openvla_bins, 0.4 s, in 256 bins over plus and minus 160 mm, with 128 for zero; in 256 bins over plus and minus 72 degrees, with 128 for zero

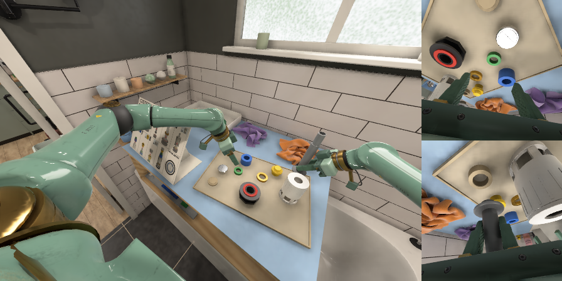R 379 106 584, -45 28 85, -74 42 -53, 27. L 100 64 615, 46 67 58, -11 -61 79, 78. Base. Camera 1444, 0 -78 -63

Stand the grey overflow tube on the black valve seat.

68 119 129 128 128 128 2 128 128 128 128 128 128 180 128 128 128
